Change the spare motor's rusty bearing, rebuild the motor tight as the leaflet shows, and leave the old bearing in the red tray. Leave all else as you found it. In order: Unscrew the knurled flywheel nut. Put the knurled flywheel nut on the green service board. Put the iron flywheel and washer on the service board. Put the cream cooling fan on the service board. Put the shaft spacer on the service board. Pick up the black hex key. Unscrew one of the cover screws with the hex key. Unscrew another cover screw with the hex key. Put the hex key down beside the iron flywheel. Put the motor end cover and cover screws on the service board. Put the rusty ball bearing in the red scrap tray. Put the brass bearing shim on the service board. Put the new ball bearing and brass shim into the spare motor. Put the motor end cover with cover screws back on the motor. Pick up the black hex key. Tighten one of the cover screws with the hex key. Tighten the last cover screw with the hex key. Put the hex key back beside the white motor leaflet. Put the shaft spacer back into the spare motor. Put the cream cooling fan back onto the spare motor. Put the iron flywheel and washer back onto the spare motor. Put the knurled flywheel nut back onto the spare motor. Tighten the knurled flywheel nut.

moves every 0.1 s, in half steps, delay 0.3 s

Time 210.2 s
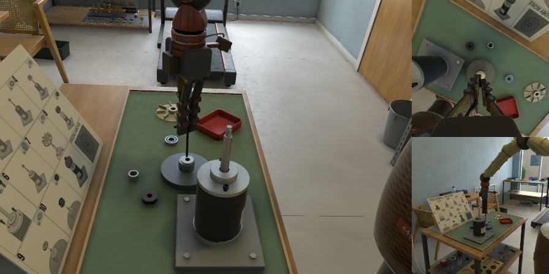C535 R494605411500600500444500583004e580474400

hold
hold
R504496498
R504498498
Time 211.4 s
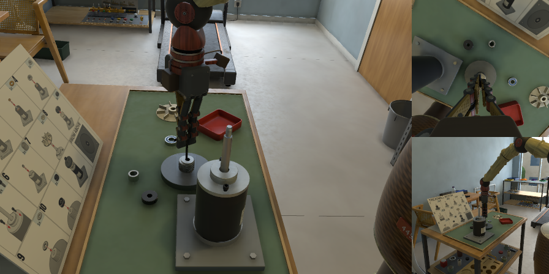C535 R494614411500600500444500583004e576479400

hold
hold
R503496500500500500524
hold
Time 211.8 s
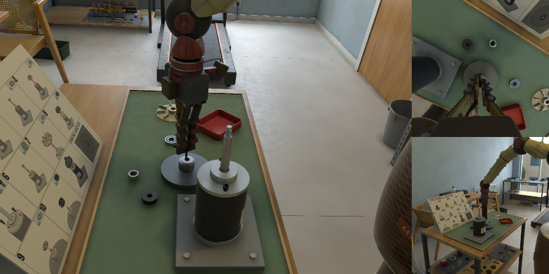C535 R494618411500600500444500583004e575480400

hold
hold
hold
hold
hold
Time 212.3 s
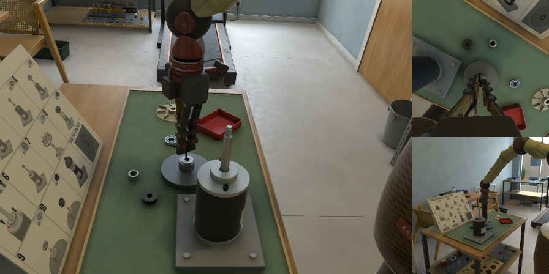C535 R494618411500600500444500583009e575480400

hold
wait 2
R501468498
R503440497500500500528
R507416488500492500500
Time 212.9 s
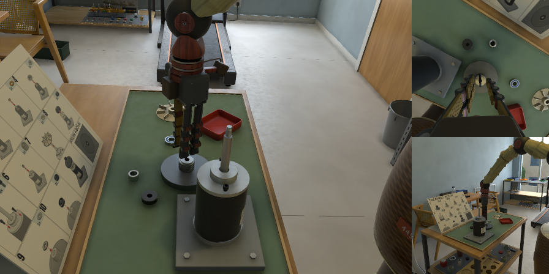C535 R494618411500600500444500583030e575480400

R514412476500480500500
R522404456500464500500
R531402440500450500500
R534400430501444498500
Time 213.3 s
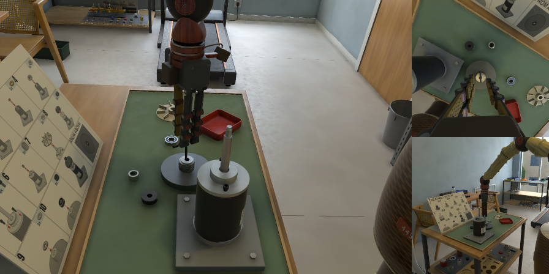C535 R494608410500600500442500582030e579475399

R535402428501442498500
R535406425500440497500
R539416421498440499500
R540436412498442499500
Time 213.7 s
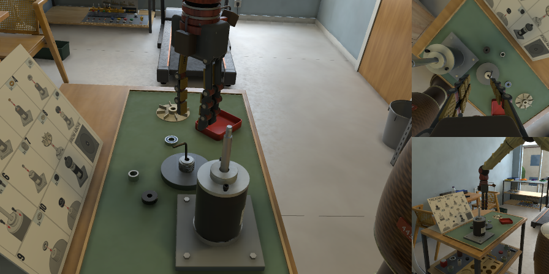C535 R500588399499600500419499559056e591463393

R544460407500444497500
R537482422500456497500
R527494445498470499500
R514500473498484499500
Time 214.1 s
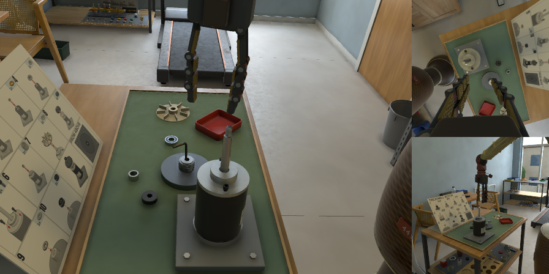C535 R508570382499600500402499519058e603454387

hold
R503498503
hold
hold
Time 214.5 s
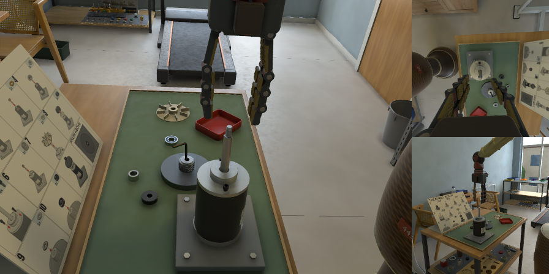C535 R513569369500600501400500495058e607452382

hold
hold
hold
hold
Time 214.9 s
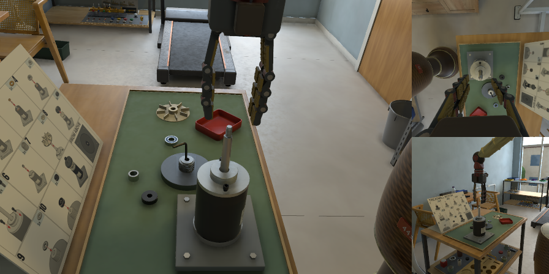C535 R513569370500600500400500495058e607452382

R500496503
hold
R502498504
R503498503
hold
R502500501
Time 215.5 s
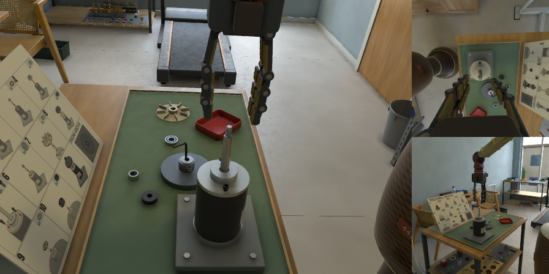C535 R513569370500600500400500495058e607452383

R502524501
R502550501
R503568500
R502572501
R502572501
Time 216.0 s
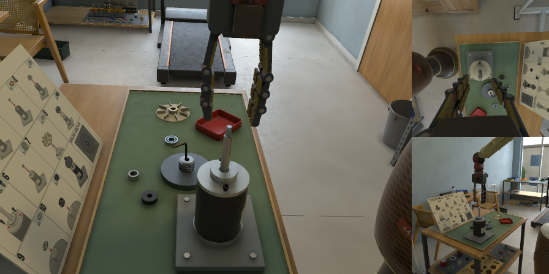C535 R513569370500600500400500495058e606453382

R502568501
R504564501
R503552500
R502528501
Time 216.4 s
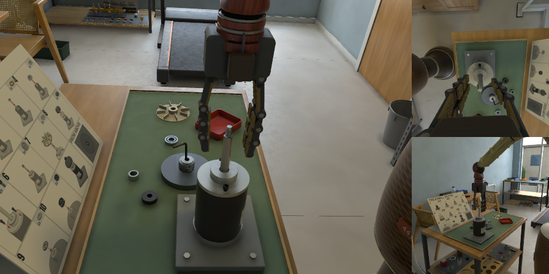C535 R513586370500600500400500495058e600458382

hold
R502494501
R504496501499500502460
R503498500499500502460
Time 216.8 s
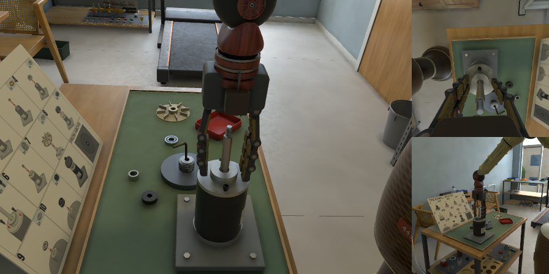C535 R513598370501600500400501495058e594462381

R502498501500500500460
hold
R502496501
R502496501500500500460
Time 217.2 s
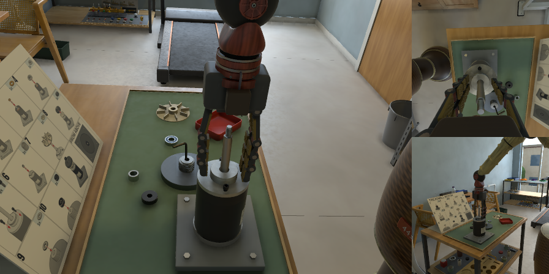C535 R513598370500600500400500495058e595462381

R502496501500500500460
R502496501500500500490
R502496501500500500490
R503496500500500500490
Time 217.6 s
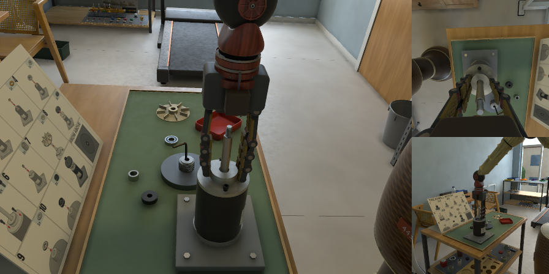C535 R513598370500600500400500495047e595462381

hold
hold
R502496501
hold
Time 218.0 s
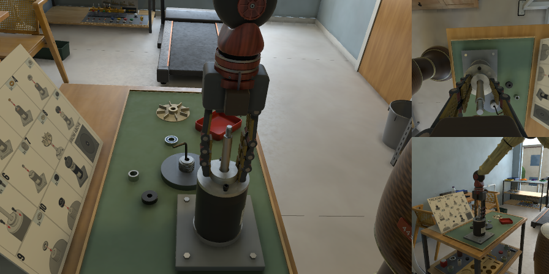C535 R513598370500600500400500495046e595462381

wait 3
R502494501
R502488501
R502484501
R502484501
R504484501
hold
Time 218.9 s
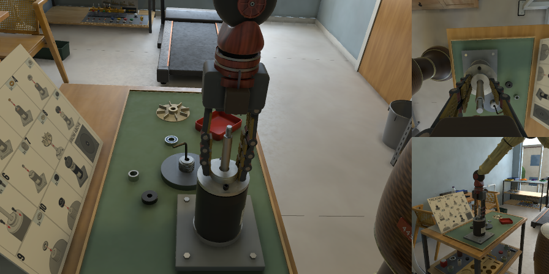C535 R513597370500600500400500495046e595462381

hold
R502496501
hold
hold
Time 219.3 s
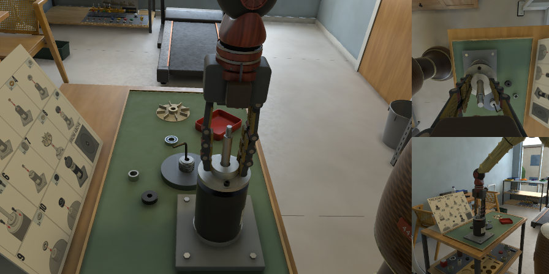C535 R513595370500600500400500495046e596461381

R503466500
R503434500
R502410501
R504404501
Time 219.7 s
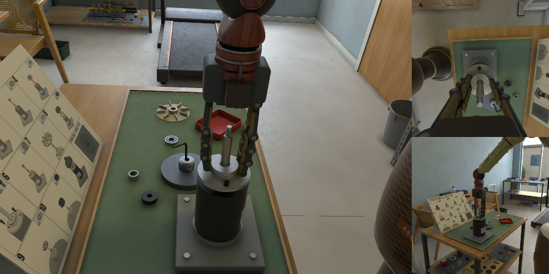C535 R513595370500600500400500495046e596461381

R502402501
R502406504
R505426522
R510452544
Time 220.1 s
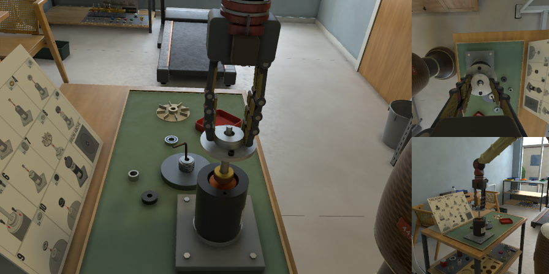C535 R513576370500600500400500495046e603455382

R519496575
R524532597
R524570597
R522592584502500501500
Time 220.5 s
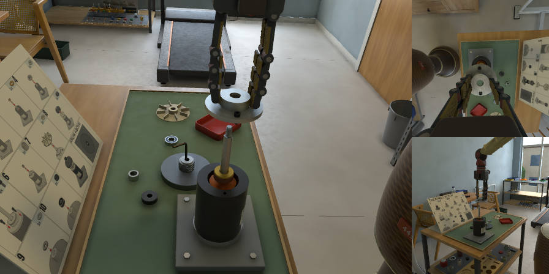C535 R515564376500600500400500495046e610451384

R521606573
R519608569
R520608568
R519608569
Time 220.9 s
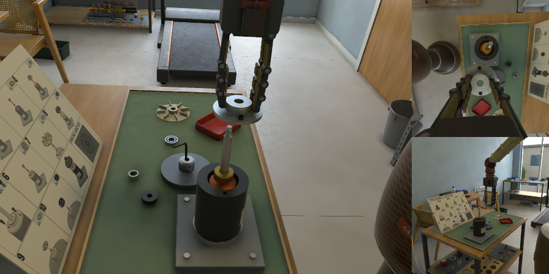C535 R519580395500600499400500495046e608453391

R519608569
R518608566
R516600559
R514592550
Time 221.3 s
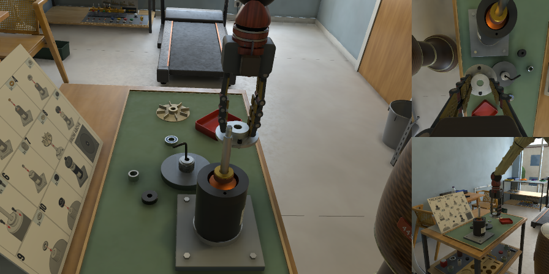C535 R523604410500600499400500495046e599460398

R510576532
R507558513
R503536503
R503520497
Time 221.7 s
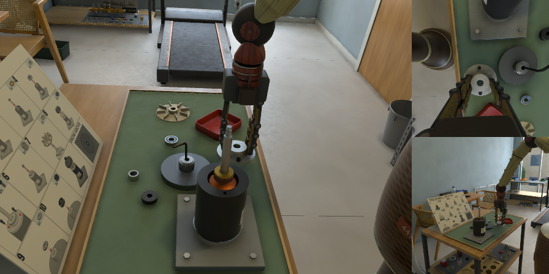C535 R525625422500600499400500495046e589471406

R501506498
hold
R503498500
hold
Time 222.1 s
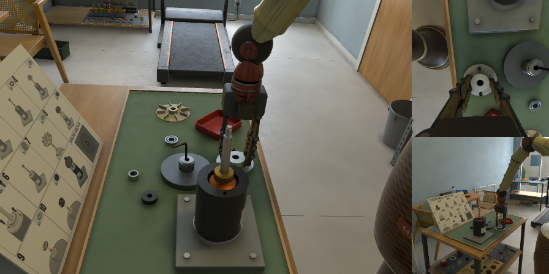C535 R526633423500600500400500495046e584477408

R501500498500500500512
hold
hold
hold
hold
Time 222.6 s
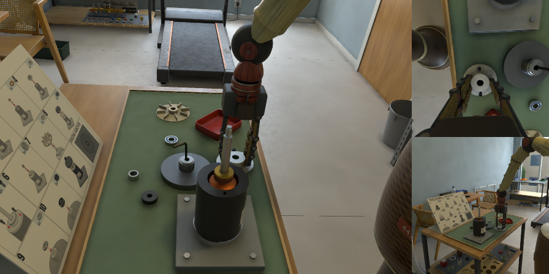C535 R526633423500600500400500495046e584477408

hold
R504494498
hold
hold
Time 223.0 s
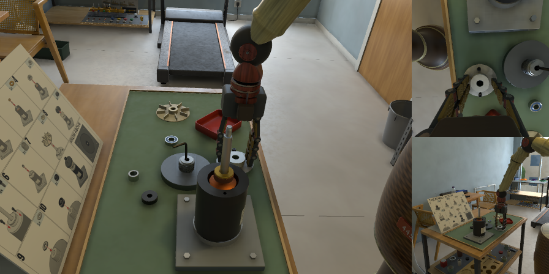C535 R525634423500600500400500495057e584478408

hold
hold
hold
hold
R503496497
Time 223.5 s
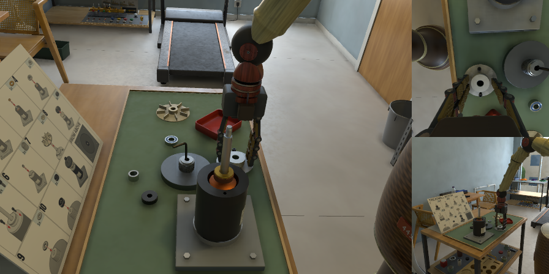C535 R526633423500600500400500495058e584478408

hold
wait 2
R501468498
R502436494500504500489
R499408482502520501500
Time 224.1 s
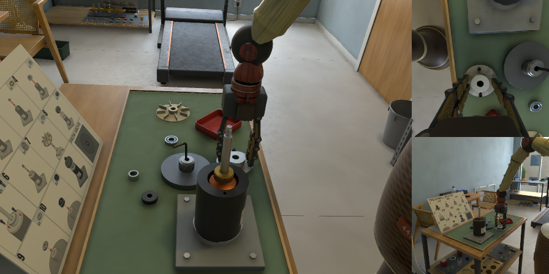C535 R526633423500600500400500495058e584478408

R496400466500538500500
R489392450500552500500
R486392437498560499500
R483392429498564499500
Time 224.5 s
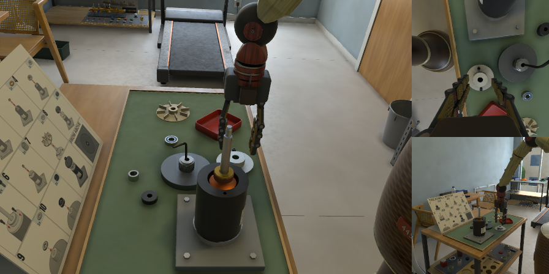C535 R525620421499600500400499505057e590471406

R485394426498566499500
R484396425498566499500
R483396422497566500500
R483400419497566500500
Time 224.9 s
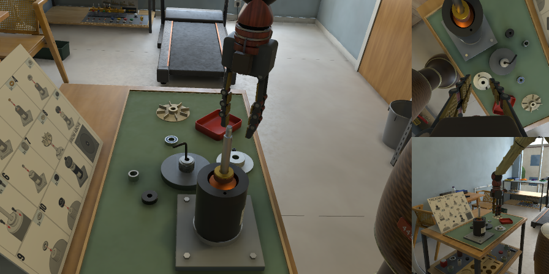C535 R523600409499600501409499542047e600460398

R481406415498566499500
R479428406498566499500
R477456401498564499500
R481480415497550500500
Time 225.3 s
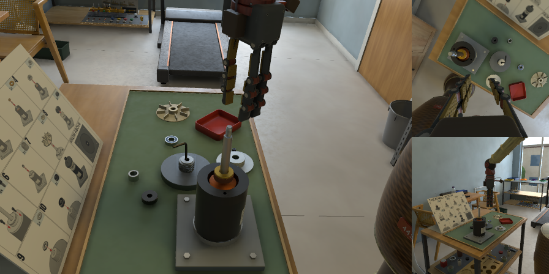C535 R518577391499600501444499583047e608453390

R486492437497534500500
R495496468497518500500
hold
R502496501
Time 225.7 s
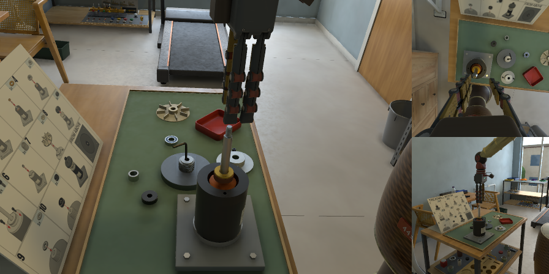C535 R514569372499600501482499598047e608452384

hold
hold
hold
hold
